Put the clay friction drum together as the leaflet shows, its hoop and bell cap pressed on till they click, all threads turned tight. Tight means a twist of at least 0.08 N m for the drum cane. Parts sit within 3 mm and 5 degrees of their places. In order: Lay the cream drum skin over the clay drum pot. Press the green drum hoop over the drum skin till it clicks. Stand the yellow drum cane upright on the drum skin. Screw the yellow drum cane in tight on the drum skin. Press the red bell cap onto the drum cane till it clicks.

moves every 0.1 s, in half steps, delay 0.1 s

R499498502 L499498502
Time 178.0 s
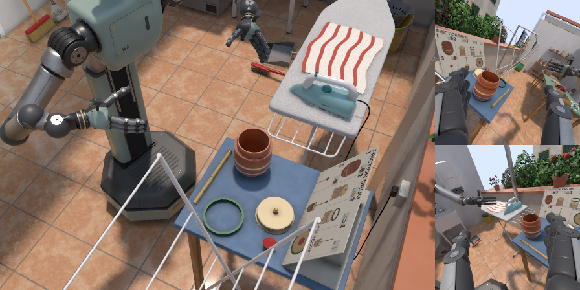C552 R428742474589514543541518410126t500425645i523574647m500574647r477574647e317779482 L522754561495506400408461503126t500576645i523426647m500426647r477426647e499699684

Ri500503499r500503499
Ri500511495r500511495
Ri500517491r500517491
Ri500519489r500519489
Ri500514491r500514491
Ri500512491r500512491
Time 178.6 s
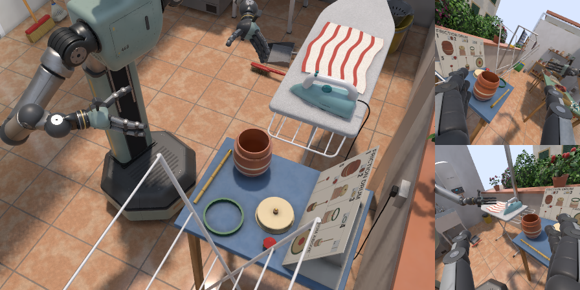C552 R428742474589514543541518410126t500425645i523591638m500574647r477591638e317778481 L522754561494506400408461503126t500576645i523426647m500426647r477426647e499699684

Ri500509493r500509493
hold
Ri500504497r500504497
R497494500 L497494500
R497480500e500482500 L497480500e500484500
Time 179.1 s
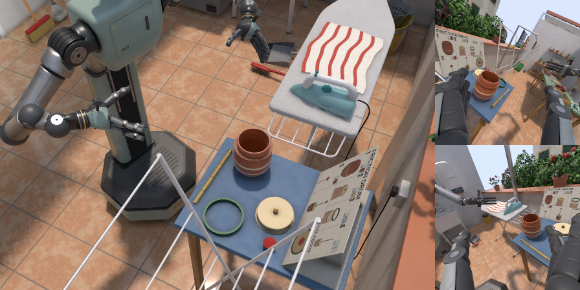C552 R428741474589514543541518410126t500424645i523603629m500574647r477603629e317778481 L522754561494506400408461503126t500576645i523426647m500426647r477426647e499699684

R498464503e500464500 L499462502e500466500
R498452503e501454498 L498452503e498454499
R498448503e503454495 L498450503e497452500
R499452502e502454497 L499452502e500456500
R499456502e498456499 L499456502e500460500
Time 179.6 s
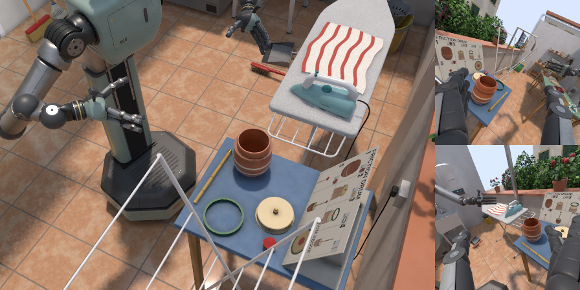C552 R428730475589514543541518410126t500424645i523603629m500574647r477603629e317769481 L522743561495507400408461503126t500576645i523426647m500426647r477426647e498689684

R497462500e498458503 L499462502e504464501
R497478500e498472506 L499478502e507478500
hold
hold
L497498500
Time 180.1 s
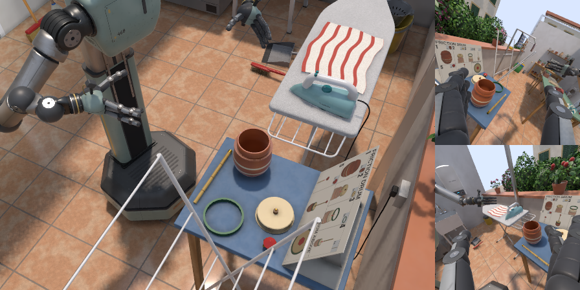C552 R428724474589514543541518410126t500424645i523603629m500574647r477603629e317761482 L522737561494507400408461503126t500576645i523426647m500426647r477426647e499682684

hold
hold
B504498503
B515494513
B530488526
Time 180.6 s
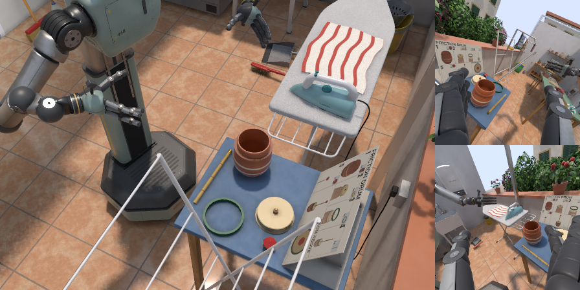C552 R429724474589514544541518411126t500424645i523603629m500574647r477603629e318761481 L522737561495506400408462502126t500576645i523426647m500426647r477426647e499682684

B542484535
B546482538
B543483535
B532487527
B517494515
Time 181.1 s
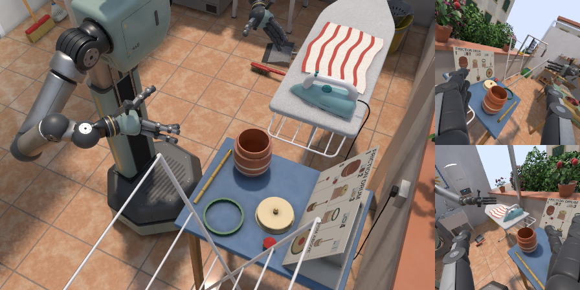C552 R457725456582514555552519417126t500424645i523603629m500574647r477603629e342761453 L538738555508507401408461490126t500576645i523426647m500426647r477426647e498682676

hold
hold
hold
hold
hold
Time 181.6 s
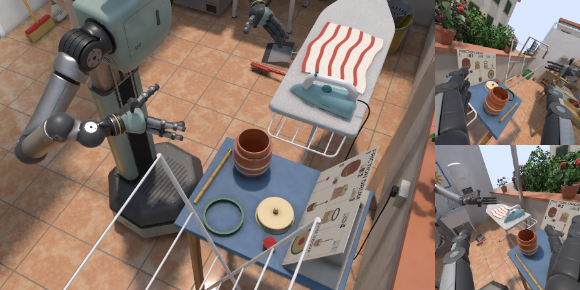C552 R458724459582514556554517417126t500424645i523603629m500574647r477603629e348761448 L537737558509506401408462489126t500576645i523426647m500426647r477426647e497681675

hold
hold
hold
hold
R501502501499500499500
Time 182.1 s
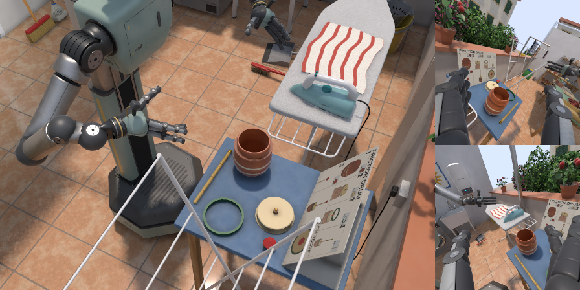C552 R459724457582514556554518418126t500424645i523603629m500574647r477603629e348761448 L538737557509506401408461489126t500576645i523426647m500426647r477426647e498682675

R517518494490498493500t500504500m500496500
R531536488480496486500t500507500m500493500
R545554482460496478500t500510500m500490500
R552566475441498469500t500511500m500490500
R547566473428498465500t500509500m500490500
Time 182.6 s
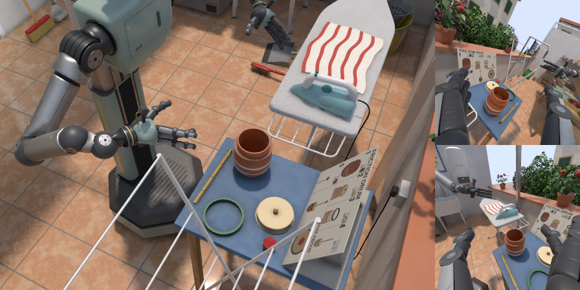C552 R467734454582516555557492418115t500432645i523603629m500565647r477603629e348759446 L538737557509507401408461489126t500576645i523426647m500426647r477426647e498682675

R540562475418496464500t500508500m500489500
R535554475417494465500t500506499m500489499
R530548477416494467500t500506499m500489499
R526542478413492470500t500506500m500489500e495466485
R525540482414490474500t500507500m500489500
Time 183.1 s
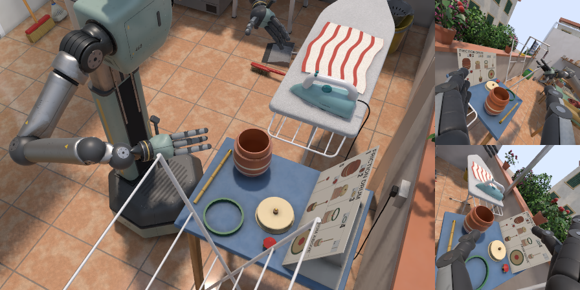C552 R478750446586526543545423456088t500443645i523603629m500549646r477603629e348754443 L538737557509506401408461489126t500576645i523426647m500426647r477426647e498682675

R524538484413486475500t500508500m500489500
R522536485415484477500t500509500m500488500
R522536485415484480500t500509499m500488500
R524536487413482484500t500509499m500488500
R525534488412480485500t500509500m500489500
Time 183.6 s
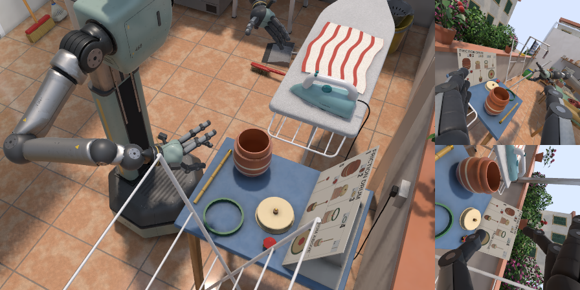C552 R486762441588539528525413542059t500454645i523603629m500531647r477603629e349744438 L538737557509506401408461489126t500576645i523426647m500426647r477426647e498682675

R527534489413478487500t500509500m500495500
R527536492413476490500t500510500m500496500
R528534494414476492500t500511500
R529536492412474497500t500512500
R531536494414472501500t500503500m500495499
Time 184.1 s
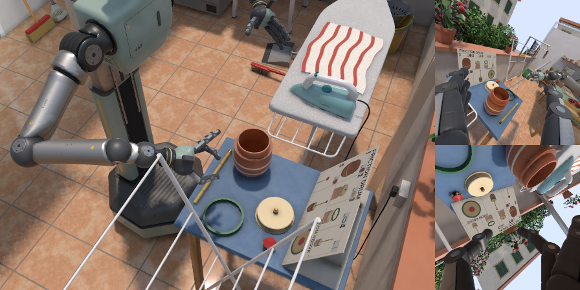C552 R493771438587547514505464593040t500466645i523603629m500524646r477603629e355745435 L538737557509506401408461489126t500576645i523426647m500426647r477426647e498682675

R534536496415470502500t500514497i500497502m500477492r500497502
R535536498415468505500t500502500i500499500m500500501r500499500
R534538499415466508500t500504500i500501499m500505501r500501499
R535538498418466511500
R537540499418464513500m500506501
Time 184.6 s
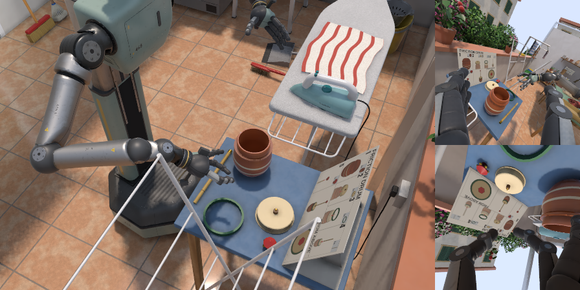C552 R503782436583556498475541588028t500474644i523602629m500520646r477602629e367751434 L538737557510506401408461489126t500576645i523426647m500426647r477426647e498682675

R540540499420464515500
R542540502421462516500
R544542503423462520500
R544544503424460525500
R545544504424460527500
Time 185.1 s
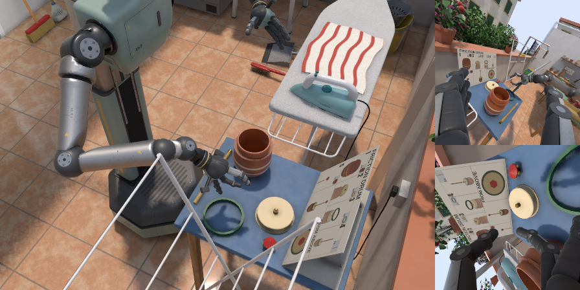C552 R516795436576562482442578524031t500475645i523603629m500523646r477603629e383757434 L538737557510506401408461489126t500576645i523426647m500426647r477426647e498682675

R548546504426458529500
R548550504429458532500
R551550504430456536500
R551552504432456537500
R548550504437458537500
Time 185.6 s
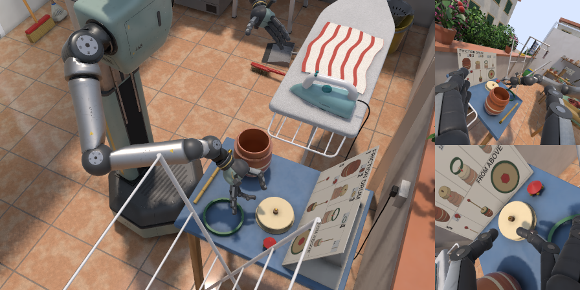C552 R530808436567567467428547450031t500475645i523603629m500523646r477603629e403757436 L538737557510506401408461489126t500576645i523426647m500426647r477426647e497681675

R540548505444462535500e582476515
R530538501458468529500e574462509
R518530498471476522500e561458505
R508514497483488512500e535472503
R499504499
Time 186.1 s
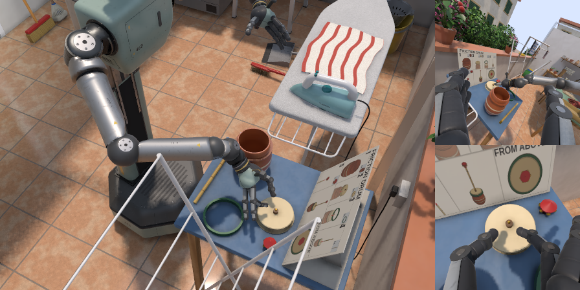C552 R539819436559568457441501419031t500475645i523603629m500523646r477603629e424749438 L539737557509506401408461489126t500576645i523426647m500426647r477426647e497681675

hold
hold
hold
hold
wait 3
R510518487500498500500e519490507
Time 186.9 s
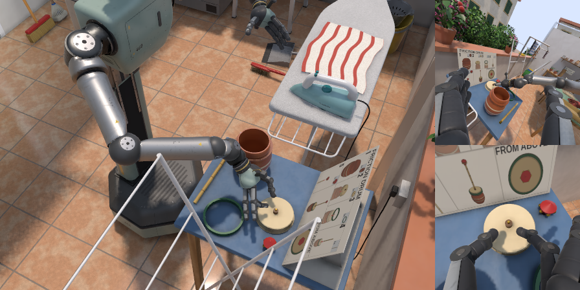C552 R539820436559568457441500419031t500475645i523603629m500523646r477603629e425748439 L538737557509506401408461489126t500576645i523426647m500426647r477426647e497681675

R522538474e537482513
R525540474e541484517
R518534481e533492518
R508518488e519498512
Re509498505
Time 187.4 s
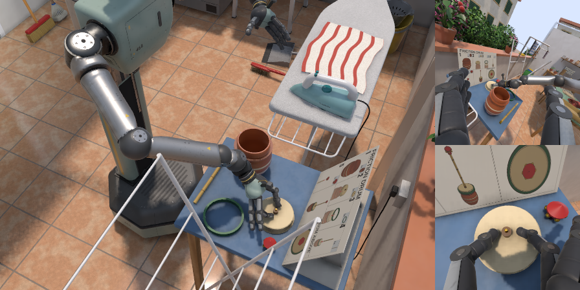C552 R545829430559568457442500419031t500475645i523603629m500523646r477603629e433745442 L539737557509506401408461489126t500576645i523426647m500426647r477426647e497681675

hold
hold
R499498501t500501500m500499500
Rt500504500m500495500
hold
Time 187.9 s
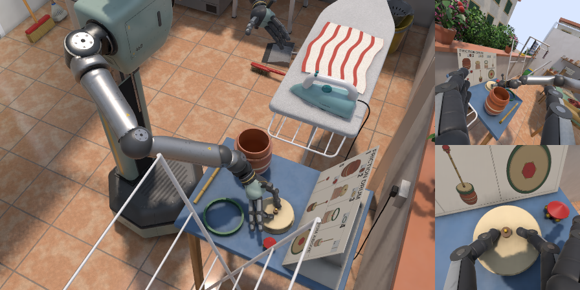C552 R544829430559568457442500419029t500475645i523603629m500522646r477603629e433745442 L539737557509506401408461489126t500576645i523426647m500426647r477426647e497681675

Rt500504500m500495500
Rt500504500m500495500
Rt500504500m500495500
Rt500504500m500495500
Rt500504500m500495500
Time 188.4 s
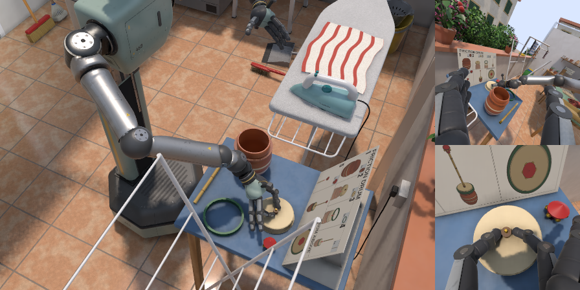C552 R544829430559568457442500419016t500481645i523603629m500515647r477603629e433745442 L538737557509506401408461489126t500576645i523426647m500426647r477426647e497681675

Rt500499500m500498500
Rt500505498i500498502m500492496r500498502
Rt500511496i500494505m500483492r500494505
Rt500516494m500477489
Rt500515494i500494505m500479490r500494505
R497498500501500499500t500515494i500494505m500478490r500494505
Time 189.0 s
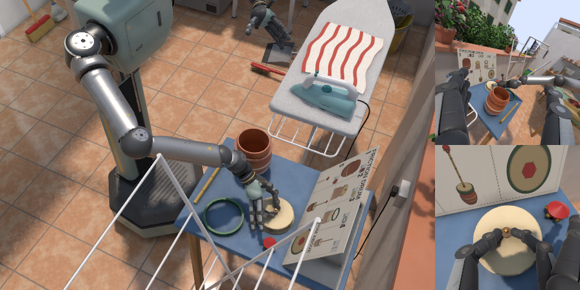C552 R544829430559568457442500419012t500482644i523599632m500512646r477599632e433745442 L538737557509506401408461489126t500576645i523426647m500426647r477426647e497681675

R497494500i500494505r500494505
R496474499i500493505r500493505
R496448499i500493505r500493505
R493420502500498500500
R489402506501496499500i500496502r500496502
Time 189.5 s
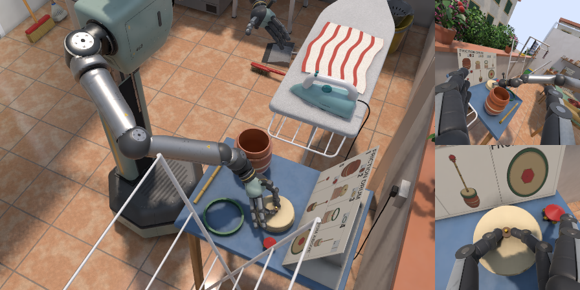C552 R544821430560568458442500419012t500483644i523590640m500512646r477590640e431740439 L539737557509506401408461489126t500576645i523426647m500426647r477426647e497681675

R482390513503494500500i500499501r500499501
R474390522501492501500
R465394531501488501500i500498501r500498501
R459400541501484501500i500499500r500499500
R452410554501482501500
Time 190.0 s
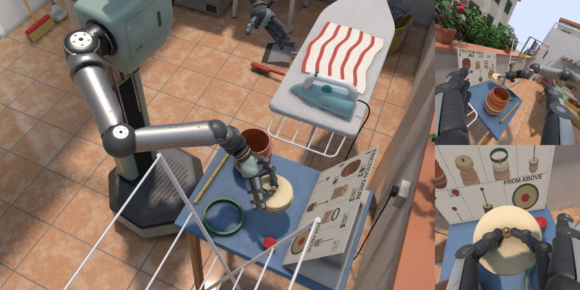C552 R539795436562569463448501415012t500483644i523587641m500512646r477587641e424730432 L538737557509506401408461489126t500576645i523426647m500426647r477426647e497681675

R449422568501480499500i500498501r500498501
R450438582501476499500i500496502r500496502
R453456593500474500500
R462476601499474501500
R473492607499474501500i500497501r500497501
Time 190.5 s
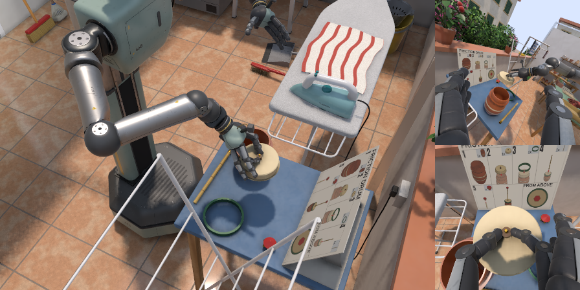C552 R526777455569568476466502406012t500483644i523583643m500512646r477583643e416722428 L538737557509506401408461489126t500576645i523426647m500426647r477426647e497681675

R487508604500478500500
R498520595499482499500i500497501r500497501
R508526571i500497501r500497501
R511524546500496500500
R506514522
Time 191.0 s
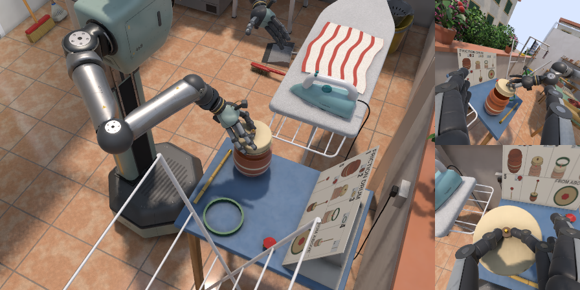C552 R525780482572568487483500401012t500483644i523578645m500512646r477578645e427725433 L539737557509506401408461489126t500576645i523426647m500426647r477426647e497682675

R499504507
hold
R496498499
hold
hold
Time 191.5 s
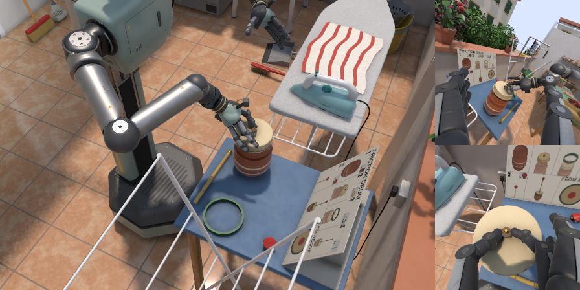C552 R526782484572568488484500401012t500483644i523578645m500512646r477578645e427726433 L538737557509506401408461489126t500576645i523426647m500426647r477426647e497681675

hold
R497498497
hold
hold
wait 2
R497502503
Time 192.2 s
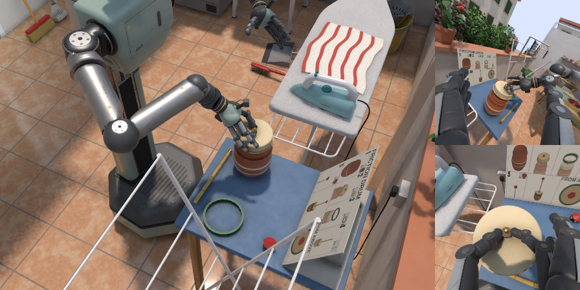C552 R526782484572568488484500401012t500483644i523578645m500512646r477578645e427726433 L538737557509506401408461489126t500576645i523426647m500426647r477426647e497681675

R497506503
R497508503
R497508503
R497510503
R497510503
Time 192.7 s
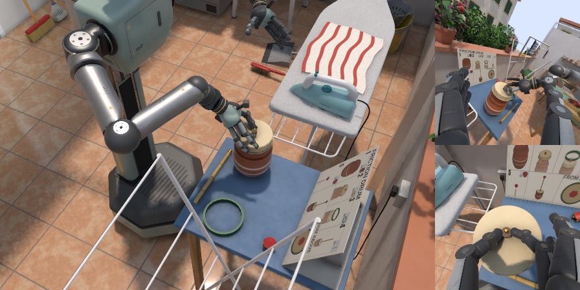C552 R526784485572568488484500401012t500483644i523578645m500512646r477578645e427727434 L538737557509506401408461489126t500576645i523426647m500426647r477426647e497681675

R496508502
R497508500
R497508500
R496508499
R496508499
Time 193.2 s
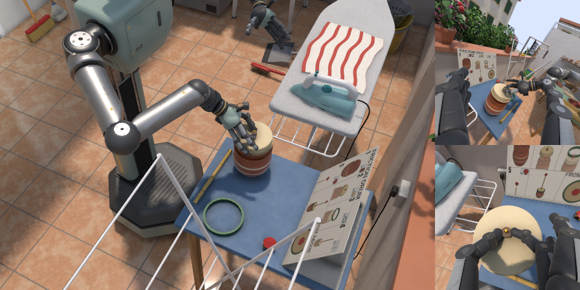C552 R526787485572568488484500401012t500483644i523578645m500512646r477578645e427729434 L538737557509506401408461489126t500576645i523426647m500426647r477426647e497681675

R497510500
R497510500
R497508500
R497508500
R496508502
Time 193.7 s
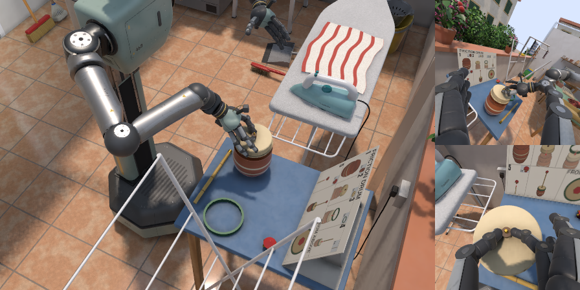C552 R526790485572568488484500401012t500483644i523578645m500512646r477578645e427730434 L538737557509506401408461489126t500576645i523426647m500426647r477426647e497681675

R496508502
R497510500
R497510500
R497508500
R497508500
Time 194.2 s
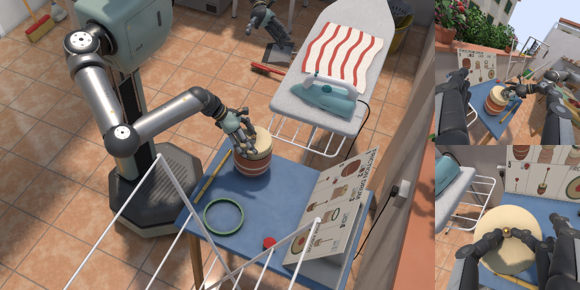C552 R526793485572568488484500401012t500483644i523578645m500512646r477578645e426732434 L538737557509506401408461489126t500576645i523426647m500426647r477426647e497681675

R496508499
R497498500
hold
hold
hold
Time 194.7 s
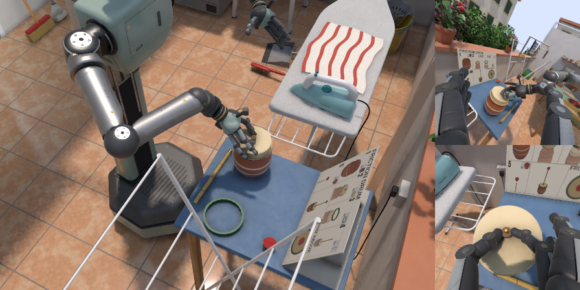C552 R526794485572568488484500401012t500483644i523578645m500512646r477578645e426733434 L538737557509506401408461489126t500576645i523426647m500426647r477426647e497682675

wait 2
Rm500481492
Rt500507498i500502499m500490496r500502499
Rt500480505i500510495m500516505r500510495
Rt500443499i500517490m500558501r500517490
Rt500425487i500517489m500579488r500517489
Rt500433480i500515489m500577478r500515489
Rt500458481i500511491r500511491
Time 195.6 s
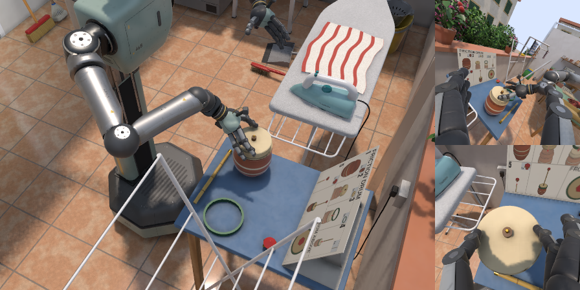C552 R526794486572568488484500401126t500422641i523595634m500581642r477595634e426733434 L538737557509506401408461489126t500576645i523426647m500426647r477426647e497682675

R497498497t500477485
Rt500488491
Rt500493494m500503498
hold
Rt500499499i500499501m500499501r500499501
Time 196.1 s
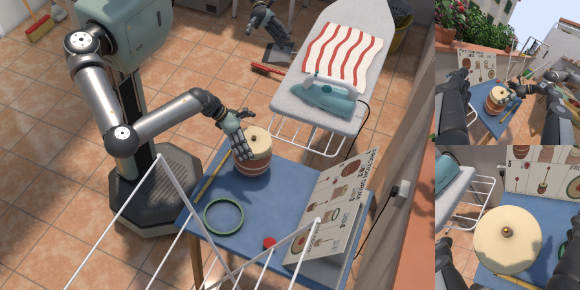C552 R526794485572568488484500401126t500399627i523601629m500602629r477601629e426733434 L538737557509506401408461489126t500576645i523426647m500426647r477426647e497681675

R486488489t500504503i500495503m500493504r500495503
R467474477t500508507i500491505m500489506r500491505
R448468456503502503500t500510509i500489507m500488507r500489507
R435472435506504508500t500502501i500499500m500500501r500499500
R429482418509508517500t500501500i500499500m500499500r500499500
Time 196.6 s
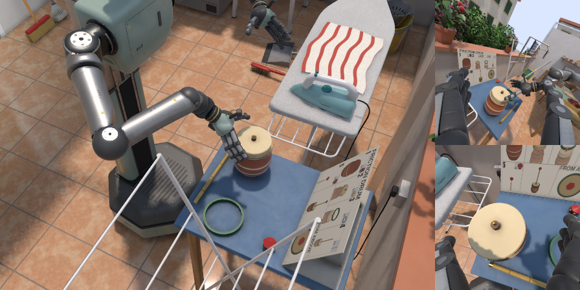C552 R518789478571569488482501402126t500406632i523592635m500591635r477592635e419729430 L539737557509506401408461489126t500576645i523426647m500426647r477426647e497681675

R430494409513512524500t500502502i500498502m500497502r500498502
R437508401516516532500t500503503i500495504m500497502r500495504
R444522400518520539500m500497502
R455538402518524542500t500504503i500498501m500497502r500498501
R466554405517526543500i500499500m500499500r500499500
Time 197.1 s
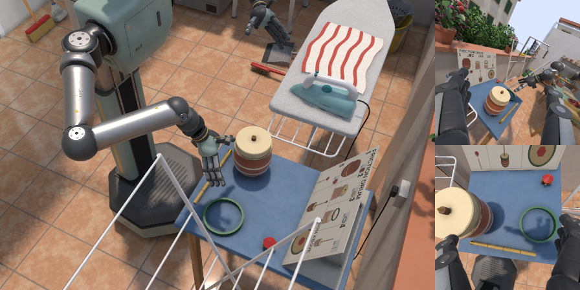C552 R500791452548588491466509406126t500408634i523589637m500589637r477589637e402722424 L538737557509506401408461489126t500576645i523426647m500426647r477426647e497682675

R482570414515526545500i500499500m500499500r500499500
R495586427513526545500e591496523
R506594445510520542500e613494535
R514592456505516535500e621498546
R512580473502510524500e595502546
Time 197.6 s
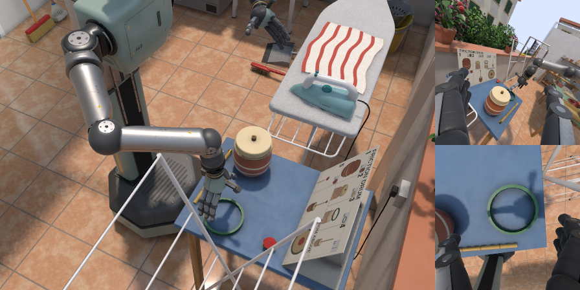C552 R498816432505600499443501418126t500410636i523588638m500588637r477588638e425721432 L539737557510506401408461489126t500576645i523426647m500426647r477426647e498681675

R508562483499504513500
R503536491
hold
R496500499
R497500500
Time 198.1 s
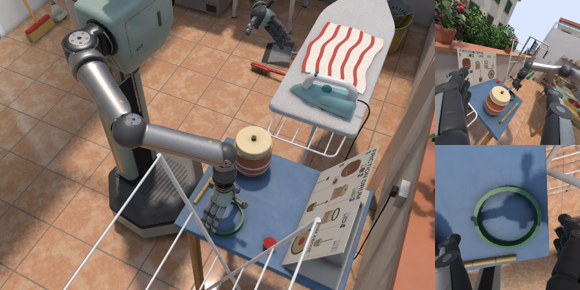C552 R499825429499600498441498419126t500410636i523588638m500588637r477588638e433723436 L538737557509506401408461489126t500576645i523426647m500426647r477426647e497681675

hold
R499520499
R499546499499500501500
R497556500
R497550500
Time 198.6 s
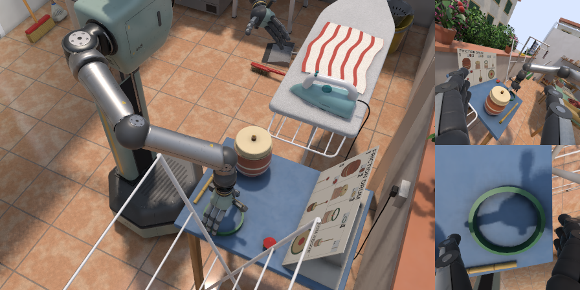C552 R499833429498600498441497419126t500410636i523588638m500588637r477588638e435728438 L538737557509506401408461489126t500576645i523426647m500426647r477426647e497681675

R496532499
hold
hold
hold
hold
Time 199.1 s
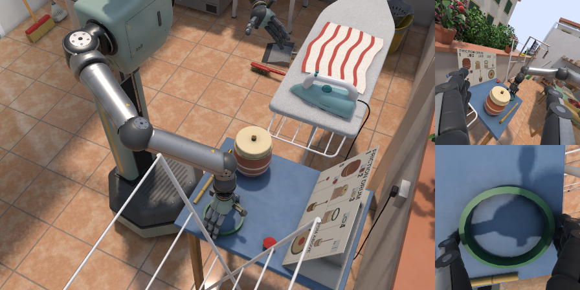C552 R499837429498600497441497419126t500410636i523588638m500588637r477588638e436731439 L538737557509506401408461489126t500576645i523426647m500426647r477426647e497681675

Rt500503502i500499501r500499501
Rt500505504i500496503m500498502r500496503
Rt500505504
Rt500506504i500496503m500498502r500496503
Rt500508505i500496503m500496503r500496503
Rt500509505i500496503m500496503r500496503
Ri500495503m500496503r500495503
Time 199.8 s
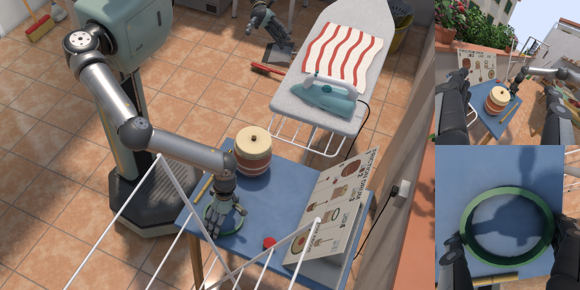C552 R499837429498600498441497419126t500416641i523583641m500585640r477583641e436730439 L538737557509506401408461489126t500576645i523426647m500426647r477426647e497681675

Rt500507504i500494503m500495503r500494503
Rt500501500i500494503m500500499r500497501
Rt500505502i500498501m500498501
Rt500511505i500496502m500496502r500496502
Rt500518507i500494502m500492504r500494503
hold
Rr500493503
R496496499t500515506i500494503
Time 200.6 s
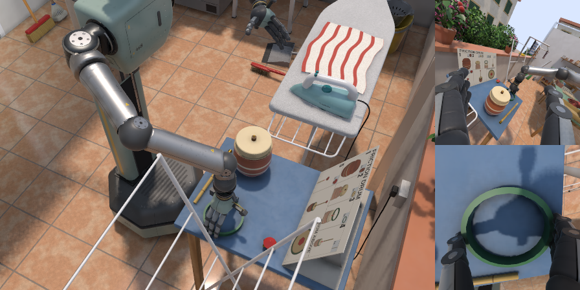C552 R499837429499600498441497419126t500420642i523579644m500582642r477579644e436730439 L538737557509506401408461489126t500576645i523426647m500426647r477426647e497681675

R496476499
R501450499499498501500i500493503
R511424500500494500500
R523406502500488500500
R533400506500486500500e529428513
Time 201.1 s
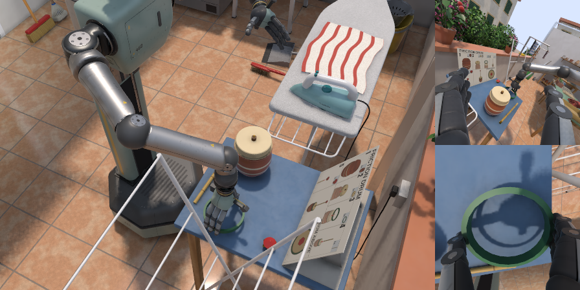C552 R500827429498600498443497418126t500421642i523579644m500582642r477579644e435725438 L538737557509506401408461489126t500576645i523426647m500426647r477426647e497681675

R541400512501484501500e543418530
R547400520501482501500e546424538
R549408533500480500500e546434544
R548414545499478501500e545444548
R547420558500478500500e547450553
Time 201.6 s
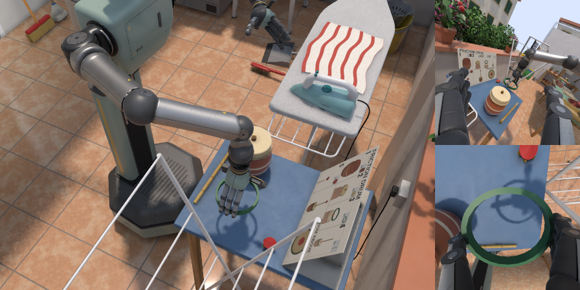C552 R513800434499600498457497410126t500421642i523579644m500582642r477579644e444705444 L539737557509506401408461489126t500576645i523426647m500426647r477426647e497682675

R543434574500480500500e541450556
R539442587500480500500
R532456597500480500500
R524470603501484499500e531474549
R516484609503486500500e525476546
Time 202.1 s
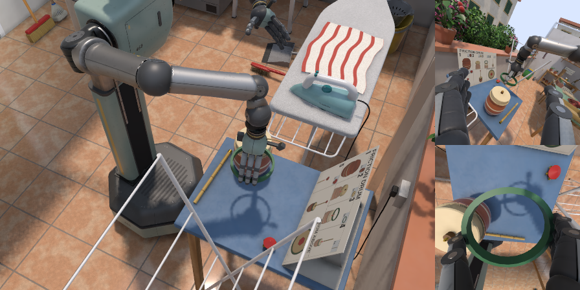C552 R526782458499600497477497403126t500421642i523579644m500582642r477579644e455690460 L539737557509506401408461489126t500576645i523426647m500426647r477426647e497681675

R507500606501490501500
R501516598
R499530579501500499500
R497536550
R494534527
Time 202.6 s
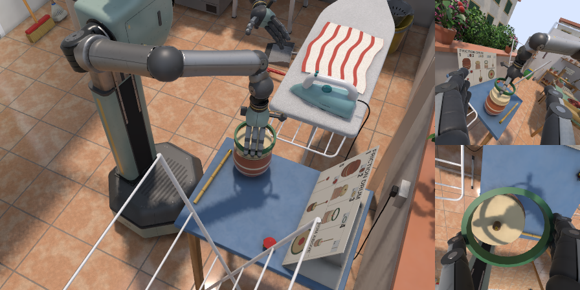C552 R528785482499600497482497402126t500421642i523579644m500582642r477579644e459690467 L539737557509506401408461489126t500576645i523426647m500426647r477426647e497681675

R495518509
hold
R497498500
hold
hold
hold
